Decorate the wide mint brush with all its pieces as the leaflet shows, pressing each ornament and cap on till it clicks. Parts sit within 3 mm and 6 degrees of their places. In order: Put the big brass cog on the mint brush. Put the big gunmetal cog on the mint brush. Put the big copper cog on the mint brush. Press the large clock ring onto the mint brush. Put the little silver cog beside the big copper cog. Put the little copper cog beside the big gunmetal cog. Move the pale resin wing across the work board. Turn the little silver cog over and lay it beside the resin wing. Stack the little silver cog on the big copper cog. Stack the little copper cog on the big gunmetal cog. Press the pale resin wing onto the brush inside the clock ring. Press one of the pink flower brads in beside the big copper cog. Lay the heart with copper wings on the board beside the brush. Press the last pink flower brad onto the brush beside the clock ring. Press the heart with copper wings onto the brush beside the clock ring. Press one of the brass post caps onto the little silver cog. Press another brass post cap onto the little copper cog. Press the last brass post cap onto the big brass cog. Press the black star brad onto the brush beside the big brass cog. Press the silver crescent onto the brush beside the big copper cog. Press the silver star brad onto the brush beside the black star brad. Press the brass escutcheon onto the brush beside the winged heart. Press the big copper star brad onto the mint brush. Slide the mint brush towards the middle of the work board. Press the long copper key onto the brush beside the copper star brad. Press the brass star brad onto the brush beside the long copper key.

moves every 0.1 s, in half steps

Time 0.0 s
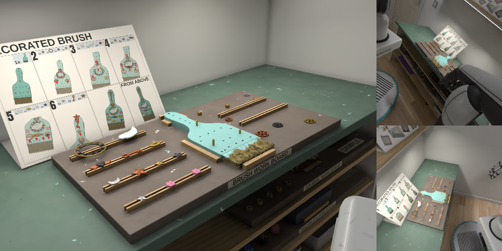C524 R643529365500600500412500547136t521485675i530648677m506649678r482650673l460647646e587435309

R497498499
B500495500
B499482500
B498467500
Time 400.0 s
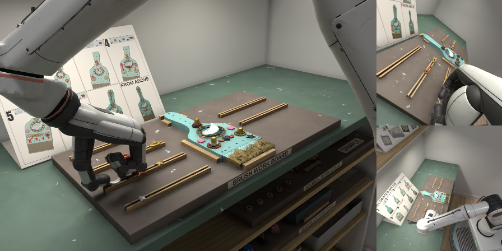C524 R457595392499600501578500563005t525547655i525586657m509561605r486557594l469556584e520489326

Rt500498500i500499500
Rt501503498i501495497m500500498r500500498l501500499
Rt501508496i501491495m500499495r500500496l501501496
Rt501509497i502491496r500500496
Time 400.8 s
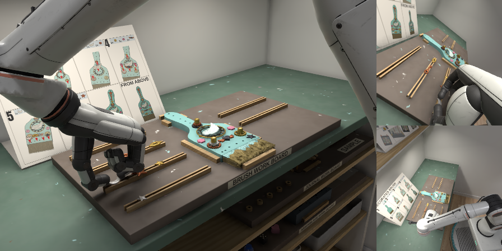C524 R458595392499600501578500563005t524547655i526585657m509561597r486557586l470558577e520489326

Rm500500496r500501496l500500497
Rt501507497i501494497m500500496r500501496l500501497
R502498499t501506497m500501496r499501496l500501497
R502492499
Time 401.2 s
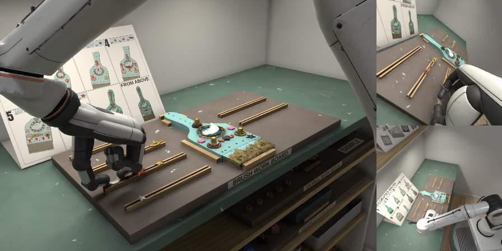C524 R458595392499600501578500563005t525547655i526585657m509562591r486558581l469559574e520489326

R502490499m500502498r499502498l500501498
Rm500502498
hold
Rr500502499
hold
R503492501
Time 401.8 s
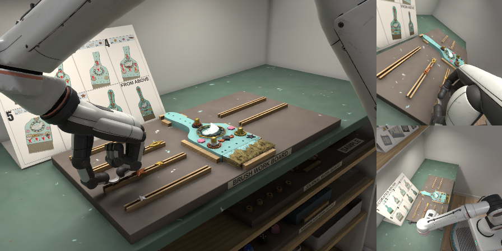C524 R457594392499600501578500563006t525547655i526585657m509564589r486561580l469560572e521488326

R503480501
R513474505
R533478514500502500500
R558484526
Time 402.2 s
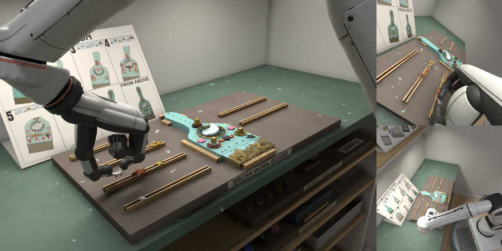C524 R461590393499600501578500563006t525547655i526585657m509564589r486561579l469560572e524487325

R581490534
R593492541t501507497
R594496542t501508496i501493496
R594496542499502498500t501510496i501491496
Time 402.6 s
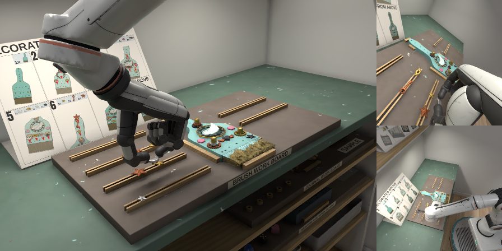C524 R479589402499600500578501563006t525547655i526585657m509564589r486561579l469560572e535482324

R596498541t501511495i501490495
R596500541t502512495i502489494
R596502541t502514494i502487493
R586502538
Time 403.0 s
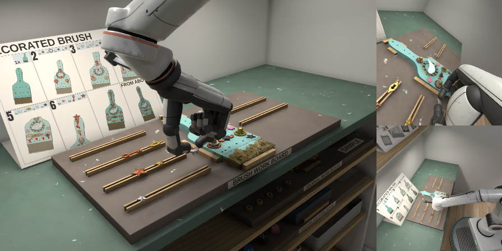C524 R499589411498600499578502562006t524547655i525585657m509564589r486561579l469560572e544479322

R575504531503502498500i503486493
R555504523
R537506516
R521506510
